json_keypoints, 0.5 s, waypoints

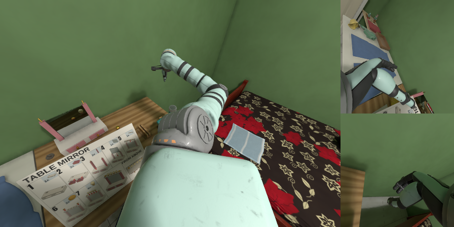R 170 -765 351, 3 -12 -99, 23 -97 12, 23, tips 13 21 104, 18 57 105, 3 57 105. L 407 108 363, 48 -88 1, -84 -46 29, 81, tips 13 10 103, 18 -89 104, 3 -89 105. Base. Head -80 45. Camera 30 -83 721, 9 -70 -71, -98 -17 5
{"right": {"points": [166.4, -751.6, 470.0, 165.4, -744.7, 348.3, 175.3, -786.2, 353.4], "thumb": [13.2, 21.4, 104.3], "index": [17.6, 57.1, 105.3], "middle": [3.3, 57.0, 105.1]}, "left": {"points": [349.1, 212.8, 361.4, 364.8, 84.7, 377.5, 449.2, 130.8, 348.1], "thumb": [12.7, 10.3, 103.3], "index": [17.8, -89.0, 104.3], "middle": [3.4, -89.5, 105.3]}, "base": [0.0, 0.0, 0.000], "head": [-1.396, 0.777]}

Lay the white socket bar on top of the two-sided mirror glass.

{"right": {"points": [165.2, -751.4, 470.9, 164.2, -743.9, 349.2, 174.2, -785.6, 354.2], "thumb": [13.2, 21.5, 104.3], "index": [17.6, 57.2, 105.2], "middle": [2.4, 56.7, 105.1]}, "left": {"points": [347.8, 213.6, 361.8, 363.5, 85.5, 378.1, 447.9, 131.6, 348.6]}, "base": [6.3, 3.6, -0.108], "head": [-1.395, 0.777]}
